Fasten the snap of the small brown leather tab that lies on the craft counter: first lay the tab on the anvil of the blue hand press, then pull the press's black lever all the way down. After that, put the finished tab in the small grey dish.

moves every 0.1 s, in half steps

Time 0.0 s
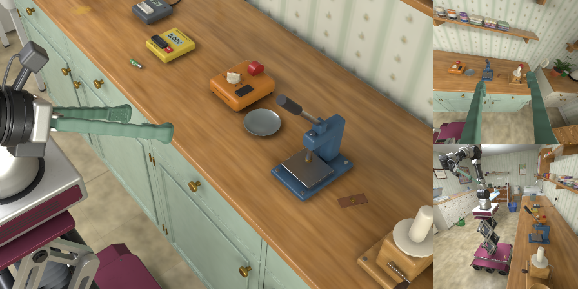C548 R474629375577550539560462430096e381572418

R496498498500500500460
R505512503493496498460
R521532513485492494460
R536550525474486490479
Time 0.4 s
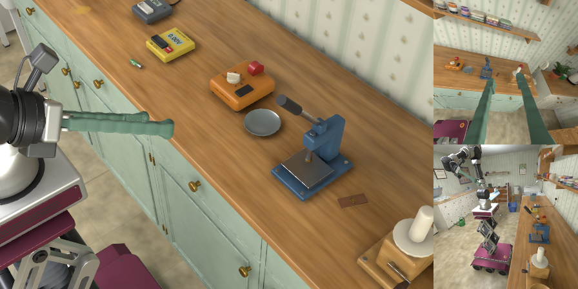C548 R478634377577551539562455436044e382572418

R547564534464482488500
R550572539461480488500
R552576540461478488500
R550574539461478488500
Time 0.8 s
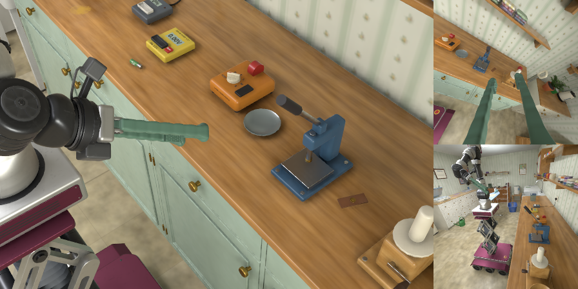C548 R490649386576554536565434462043e384572416

R550574539461476488500
R552574540460476489500
R553574539460478489500
R552574537461478488500
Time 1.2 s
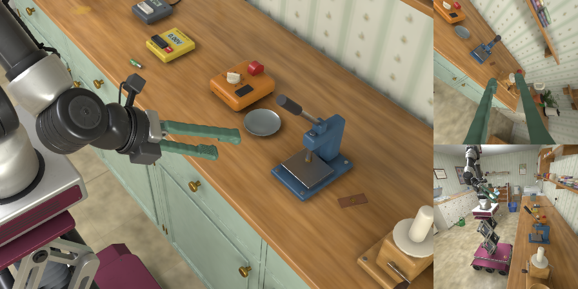C548 R502666395575558533563422495043e392573411

R550572539461476488500
R550574539461474491500
R553574539461474491500e582528458
R553572539463474489500
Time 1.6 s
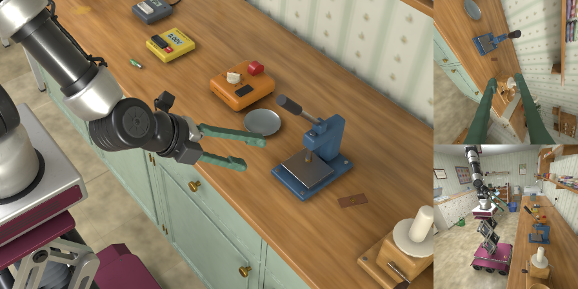C548 R514682405573562530554421530043e404577403

R552572537463474489500
R552570537463474489500
R554574541461474491500
R555572538461474491500
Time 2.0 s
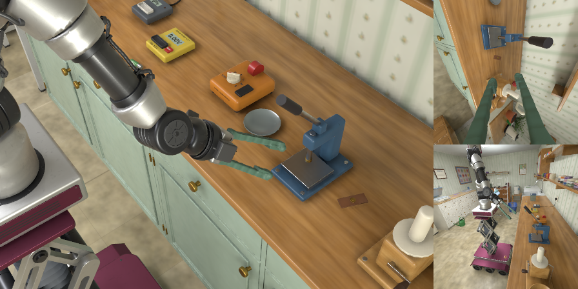C548 R526699414571565527540431560043e421584399

R556572539461472491500
R556572536464472491500
R556574536462472492500
R559574537462472492500e604572572
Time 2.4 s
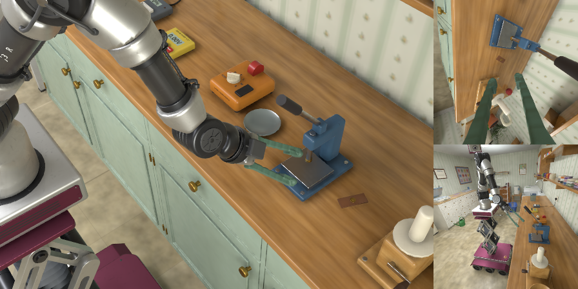C548 R538715423569568524521450584043e440594407

R562576537462472492500e599580576
R564578533465472493500e594586578
R567580533465472493500e589594579
R568578532468474493500e580600574
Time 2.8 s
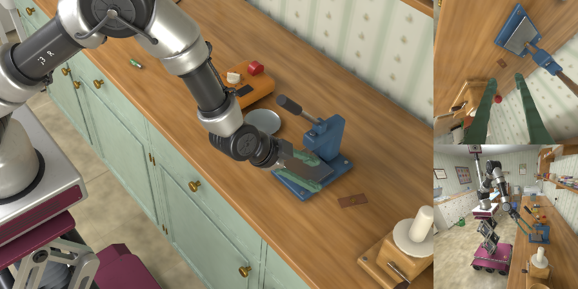C548 R553733431567571520500472596043e457608420

R566578529471476493500e572604571
R566578526471476493500e565610560
R569576523472476495500
R564570517476480496500
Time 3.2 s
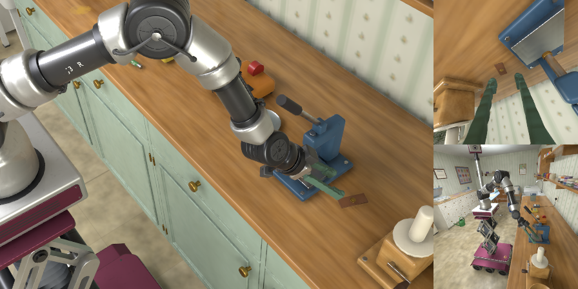C548 R565748437566573518483491598043e469627430

R553558513483486496500
R532534507489492496500
R513512500
hold
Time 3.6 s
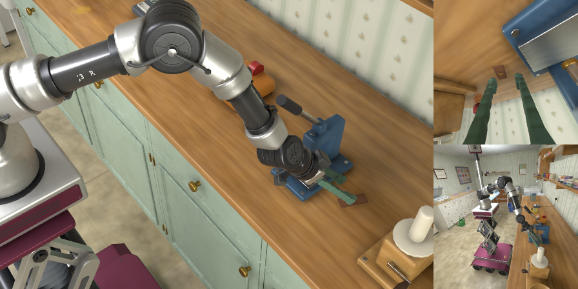C548 R573757439566574516476500597043e474638433

hold
hold
R496498501
hold
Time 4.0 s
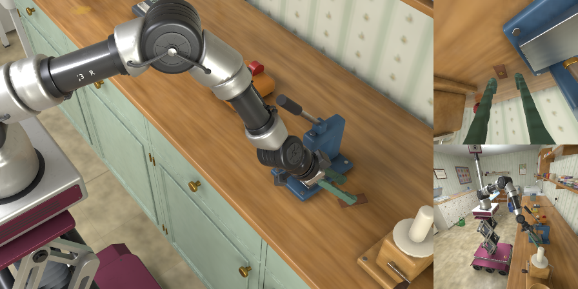C548 R574757438566574516477500597043e474638433

R492496499
hold
hold
R496500501500498500500
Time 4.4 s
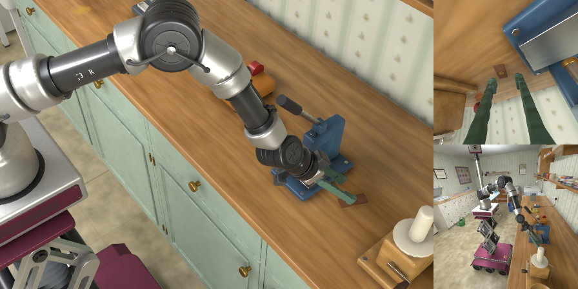C548 R573757438566573516477500597043e473637434

hold
R496504498
R499520493
R504534489e521560485
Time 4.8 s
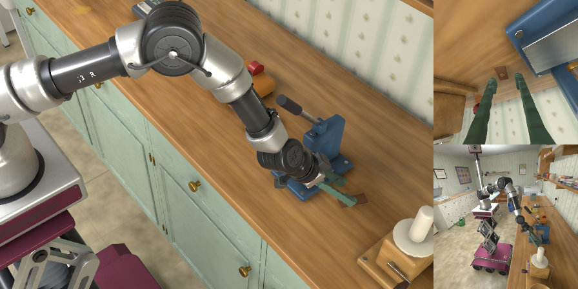C548 R574759438566574516476500597043e474639433

R502530490
R498516494
R496502501
hold
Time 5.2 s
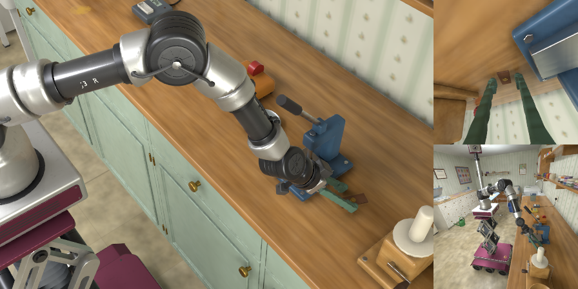C548 R575763437566573516476500597043e476643431

R494502499500500500460
R494502499500500500460
R494500502500500500463
hold
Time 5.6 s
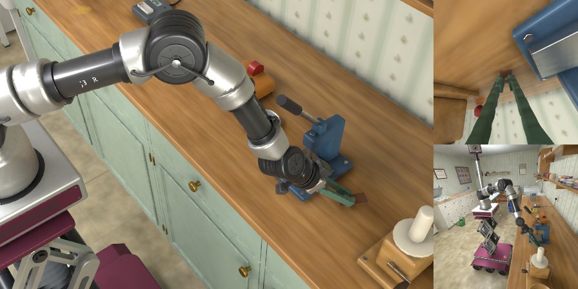C548 R575762436566573516476500597000e475643432

hold
hold
R492498509500502500500
R493494516500504500537
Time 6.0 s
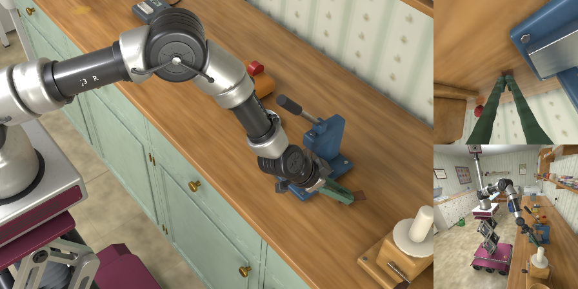C548 R574762438566573515477500597000e475643433

R493494514500504500500
R494494505
hold
hold
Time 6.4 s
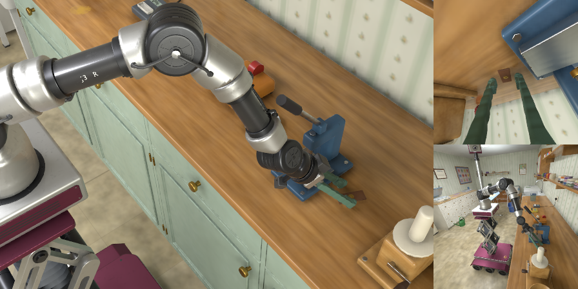C548 R574761439567573514479500598043e475642436

hold
R496502501
R496508498
R494516499
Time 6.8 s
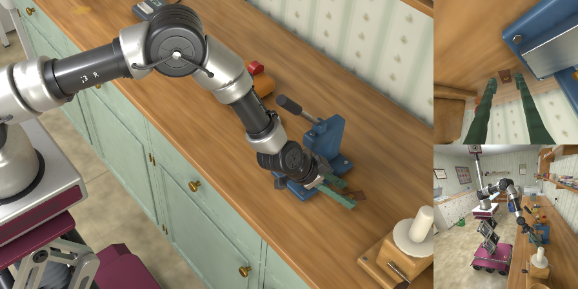C548 R574762439567573514479500598043e475643436

R496516501
R496512501
hold
hold
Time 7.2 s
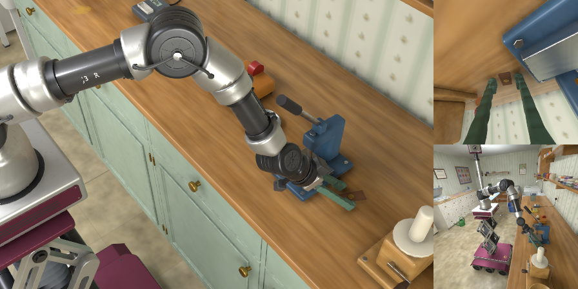C548 R574764439567573514479500598043e475644437

hold
R497510500501500502490
R497510500501500502490
R495510504501498502461
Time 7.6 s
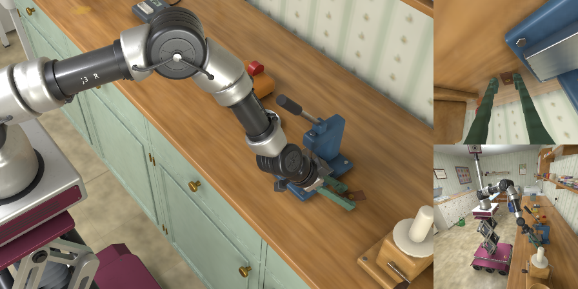C548 R574763438567573514480501598031e475644437

hold
hold
hold
hold
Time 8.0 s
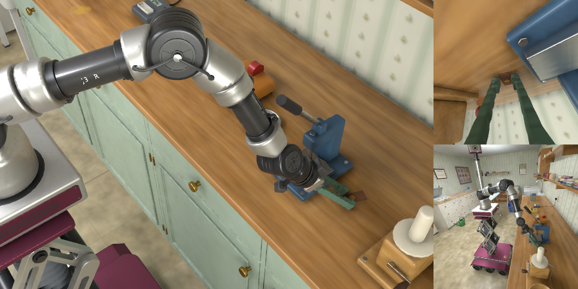C548 R574763438567573514479501598026e475644437

hold
R492486506501500502500
R487460500e497484487
R475436474500504500500e490462485
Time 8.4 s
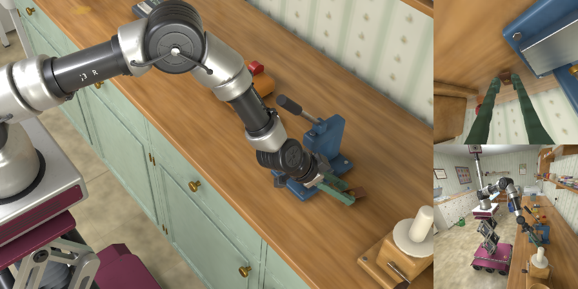C548 R573758437567573514480500598026e474640436

R456432451500508500500e484452490
R437456443500514500500e483464511
R424482449500518500500e485482538
R412496482500518500500e480500592
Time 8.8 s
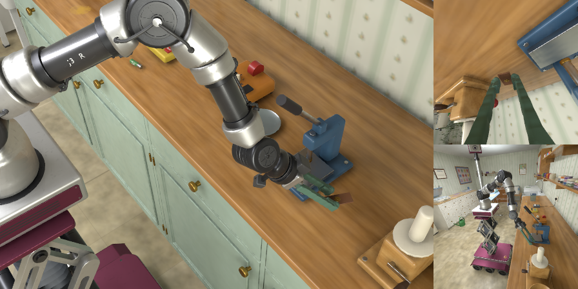C548 R560750427568573507490500600026e469628438

R407498520498518501500e467514642
R413498552497520500500e453528666
R423500567497518500500e442538665
R429502574497516500500e430546660
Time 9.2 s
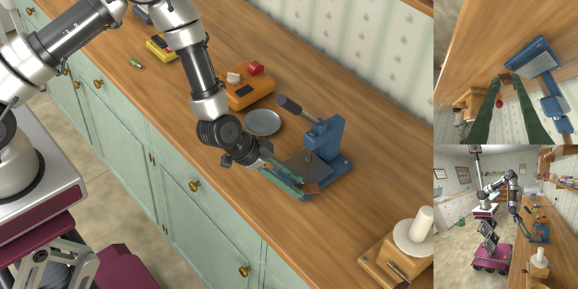C548 R542750439568574498503500600026e458629467

R433500579500514500500e420550647
R440502584500514500500e412556633
R454506582499512498500e414558613
R488512570499512498500e445556574
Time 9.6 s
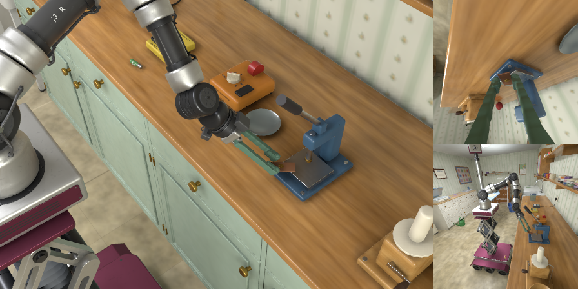C548 R531751457567573492512500599026e439637496

R527514551499512498500e487554534
R553516521500508500500e522552505
R561514499500504500500e544546484
R552510488e549538475
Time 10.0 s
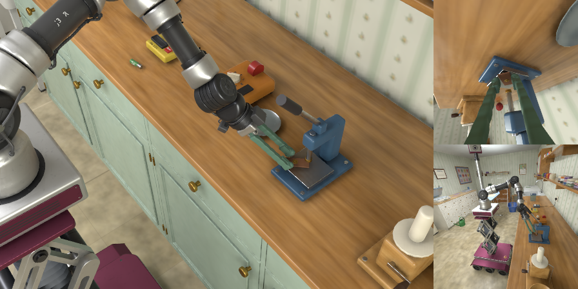C548 R543755461567573487518500598026e438645500

R538504489e540528477
R519502492e530522483
Re519516489
hold
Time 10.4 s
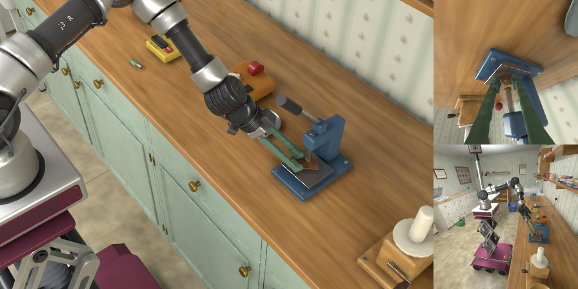C548 R547755460567573488518500598026e441648498

hold
hold
hold
R495502497
hold
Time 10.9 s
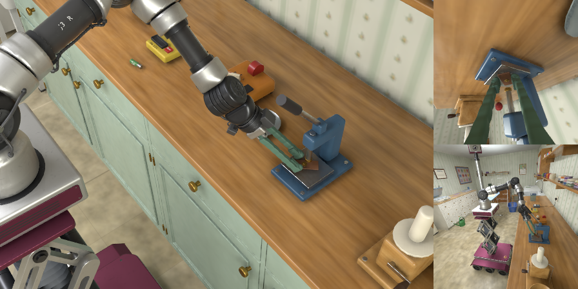C548 R547755460567573488518500598026e441648498

hold
hold
R503502495
R509504492
R506506495
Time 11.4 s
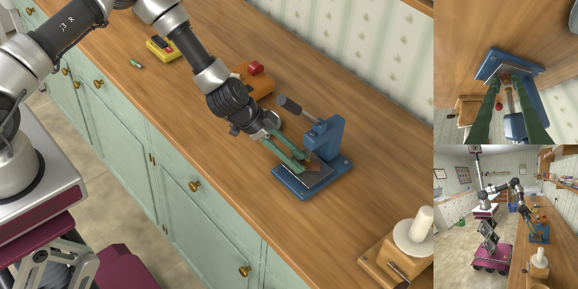C548 R548756459567573488518500598026e442649497

R500506497500500500517
hold
hold
hold
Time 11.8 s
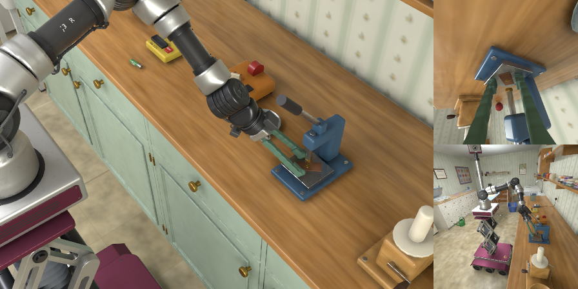C548 R549756459567573488518500598043e443649497

R493500501
R475488505
R454468507
R442446509
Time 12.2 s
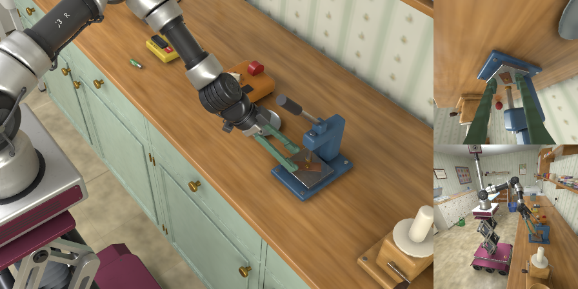C548 R543752461567573488518500598043e438647500

R441432507
R443420500501494504500
R450412490501486507500e492394452
R458418475500476510500e513388424
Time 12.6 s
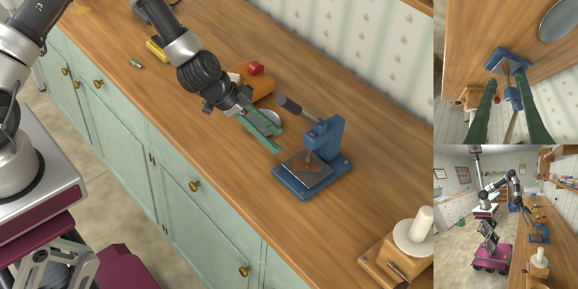C548 R533736461566574492513500599043e429628498

R466426466502470514516e526392403
R472436461500466516500e531406391
R475442461500464516500e530420389
R478444461498464517500e527434392
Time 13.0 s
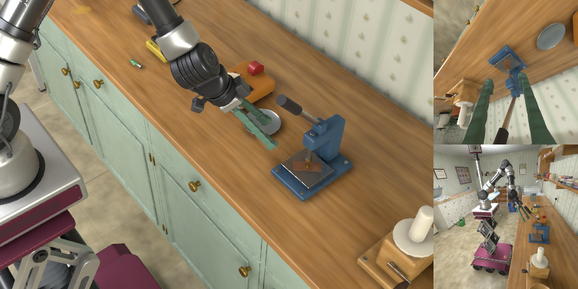C548 R526720453557582509485500599059e431605477

R484444462498464517500e521454410
R489446462497466515500e520476437
R492448462496466517500e522496466
R496448464493466516500
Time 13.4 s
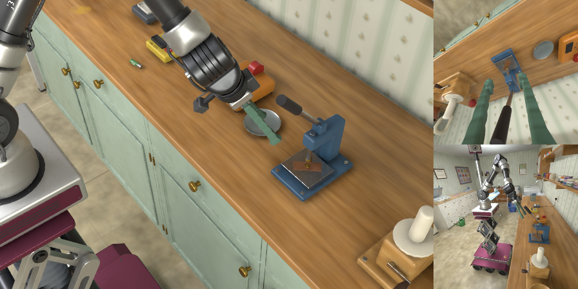C548 R525710446546587518463500593059e431594459

R503450466491466518500
R518444477491468518500
R529442491492470515500
R535450505492480509500
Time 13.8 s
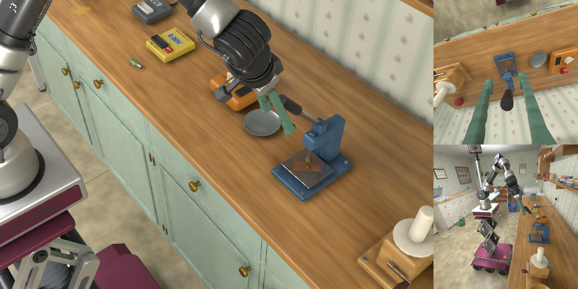C548 R530697442529593521441500581059e434595456

R534462516495490504500
R521478513
hold
R497498497502500499500
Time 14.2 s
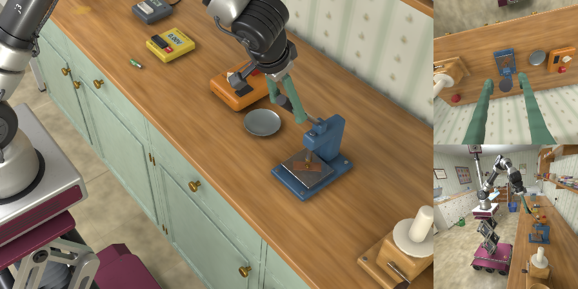C548 R534693444527594521439500579059e437598457

hold
R499498498502500499475
R501500502
R501502502
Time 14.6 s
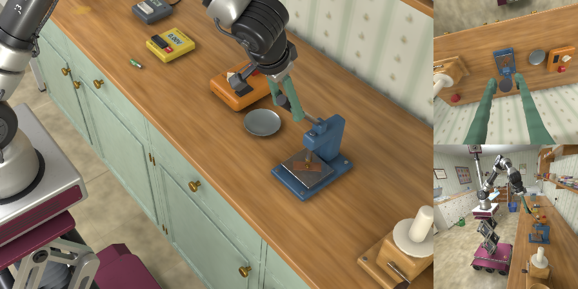C548 R534693445527594521439500579035e437597457

R501502502
hold
hold
R496498498500500500466
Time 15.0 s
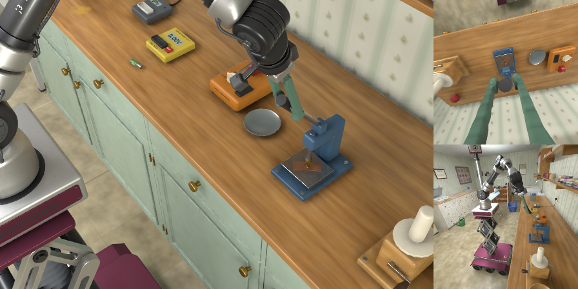C548 R535694445527594521439500579034e438598457

hold
hold
hold
R496500495
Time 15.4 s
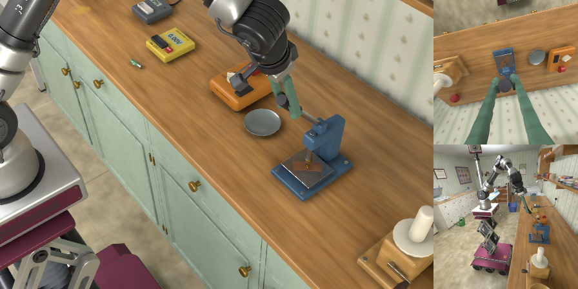C548 R534694445527594521439500579023e437598457

R487510487e522528521
R476522481
R468538474
R462554469
